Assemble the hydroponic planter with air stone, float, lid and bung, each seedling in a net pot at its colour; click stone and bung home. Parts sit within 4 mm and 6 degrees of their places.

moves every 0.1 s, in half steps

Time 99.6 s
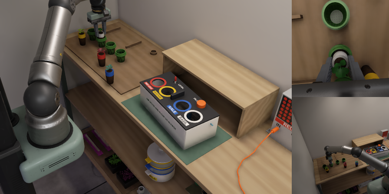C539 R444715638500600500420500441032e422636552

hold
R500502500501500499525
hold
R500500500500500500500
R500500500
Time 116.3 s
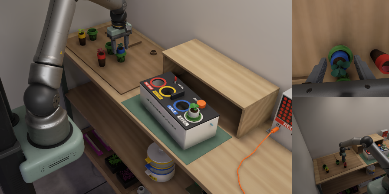C539 R472716602500600500420500440058e434613533

R500510500500500500497
R500512500
R500512500
hold
R500502500
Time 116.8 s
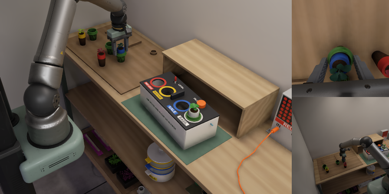C539 R472719602500600500420500440055e434614533

R500500500500500500497
hold
R500500500500500500497
hold
R500500500500500500497
hold
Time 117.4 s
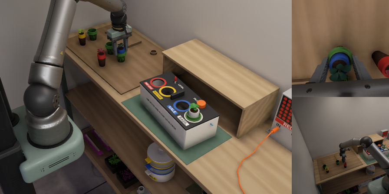C539 R472719602500600500420500440048e434614533

R500498500
R501486499
R503470494
R506452473
R512440449
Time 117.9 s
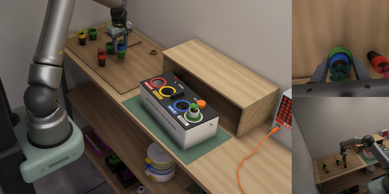C539 R473711598500600500420500440048e433611530

R519438427
R524446413
R531454406
R533460405
R536466405
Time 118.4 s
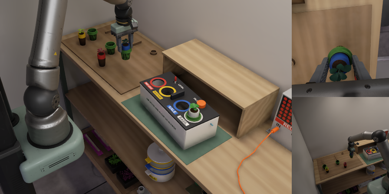C539 R480697573500600501420501440048e432597511

R538468404
R540470404
R545472405
R546474406
R546474406
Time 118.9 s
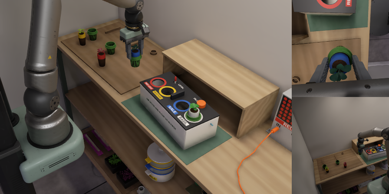C539 R491690550500600501420501440048e432591494

R550476408
R553478408
R555482409
R556484410
R561486412
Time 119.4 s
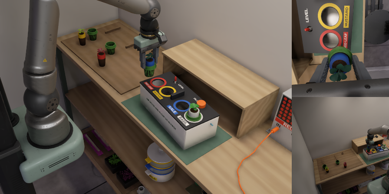C539 R507684521500600501420500440048e432589485

R562486413
R563490414
R566494414
R571500418
R571506421
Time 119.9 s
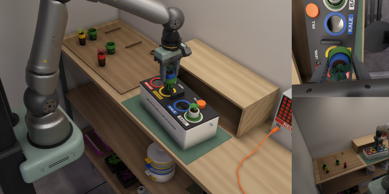C539 R526683498500600501420500440048e441591485

R565520430
R557532441
R538534465
R516528485
R504516496
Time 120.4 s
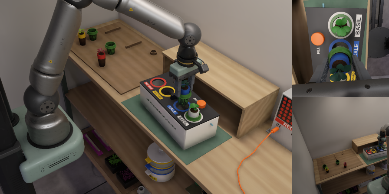C539 R536690487500600500420500440048e453595487

hold
hold
hold
hold
R499508501
R499520501
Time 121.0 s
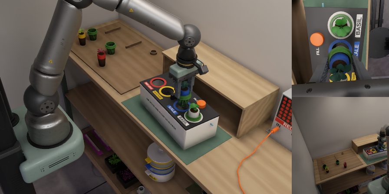C539 R536691487500600500420500440048e453596487

R499534501
R499542501
R500542500
R500536500
R500526500
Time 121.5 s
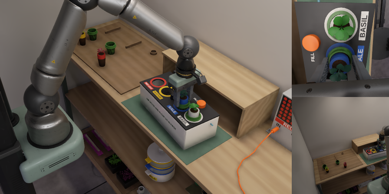C539 R536702487500600500420500440048e457598489

R500518500
hold
R499502499500500500508
hold
hold
hold
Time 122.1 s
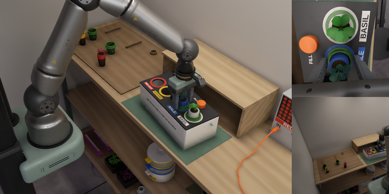C539 R536704487500600500420500440056e458599489

R501498501
R501486501
R500472500500500500497
R499452499
R497440503
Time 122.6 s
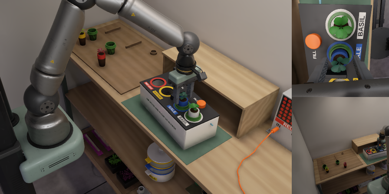C539 R536696487500600500420500440053e456597488

R484442520
R466454539
R450470560
R439484574
R434494580
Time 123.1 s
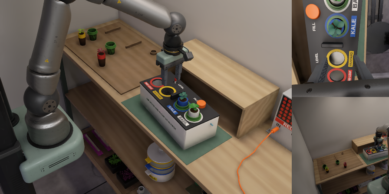C539 R524686502500600500420500440053e443592486

R432500582
R432506582
R432508582
R434508580
R434510580
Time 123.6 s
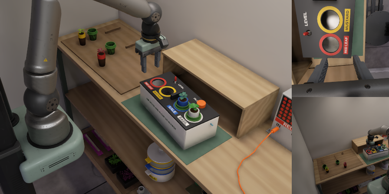C539 R505688524500600500420500440053e434589486

R432512579
R432512579
R434512580
R434512580
R434514580
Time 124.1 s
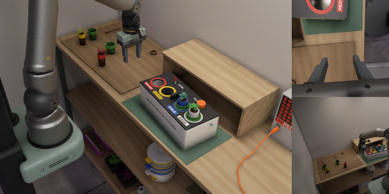C539 R486692547500600500420500440053e430589490

R434514580
R434514580
R435514579
R434514580
R434514580
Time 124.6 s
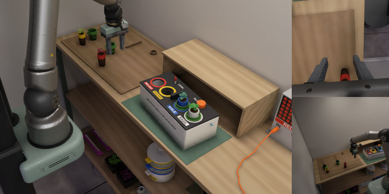C539 R470695567500600500420500440053e428592500

R434514580
R435516579
R440518573e481522550
R446518564
R461516545
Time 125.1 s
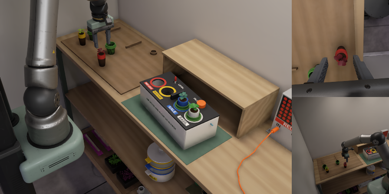C539 R451700589500600500420500440053e423598514

R478514526
R492508512
hold
R500500500
hold
R500502500
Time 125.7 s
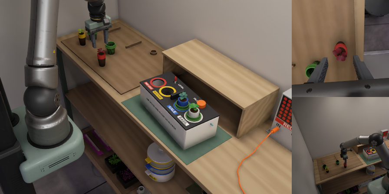C539 R450702591500600500420500440053e423599517

R501508499
R500520497500500500497
R499536499
R500548500500502500497
R500550500
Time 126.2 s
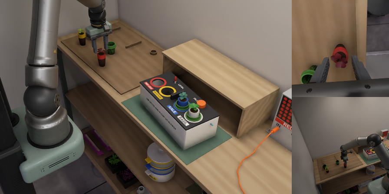C539 R450711591500600500419500441047e423601520

R500544500500500500497
R500532500
R500520500
hold
hold
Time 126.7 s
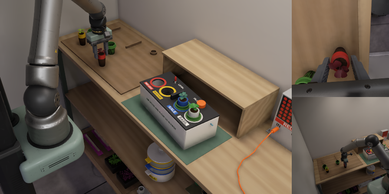C539 R450717591500600500419500441044e424604523

R500500500500500500497
R500500500
R500500500500500500497
hold
R500500500500500500497
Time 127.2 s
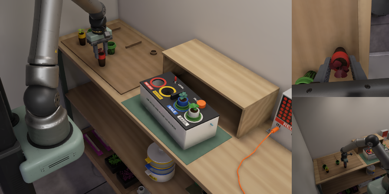C539 R450717591500600500419500441038e424604523

hold
R500500500500500500497
hold
R500498500500500500497
R500486500
R503470506
R508450524500500500497
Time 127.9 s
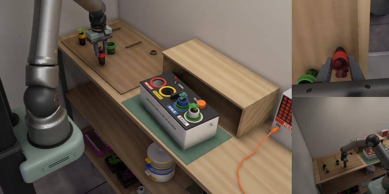C539 R450715591500600500419500441033e424603522

R513438548
R521440571
R526454587
R529470592
R524486585
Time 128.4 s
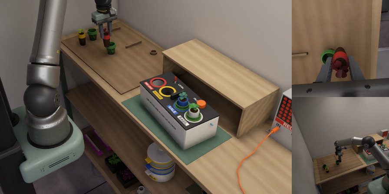C539 R456700611500600499419500441032e426610531

R518502560
R508512532
R505508513
R502504504
hold
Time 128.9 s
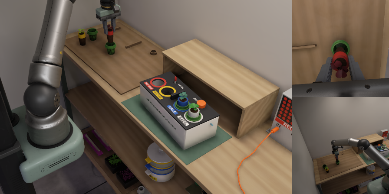C539 R458701620500600499419500441032e429618538

hold
hold
hold
R500510500
R500522500
R500536500
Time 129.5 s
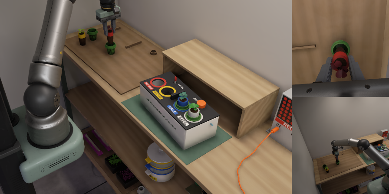C539 R458703620500600500419500441032e429618538

R500544500
R500548500
R500544500
R500532500
R500520500
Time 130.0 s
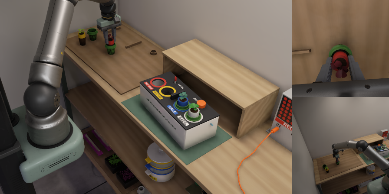C539 R458715620500600500419500441032e429622541

R500510500
R500502500501500499525
hold
hold
hold
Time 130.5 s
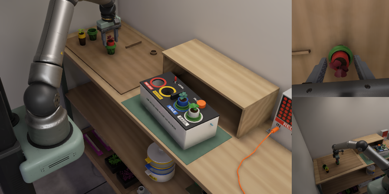C539 R458716620501600500419501441057e429622541

R500502500
R500506500
R500510500499500501497
R499512499
R500512500
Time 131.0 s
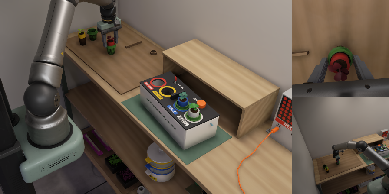C539 R458718620500600500419500441054e429623542

hold
R500502500
R500500500501500499497
hold
R500500500500500500497
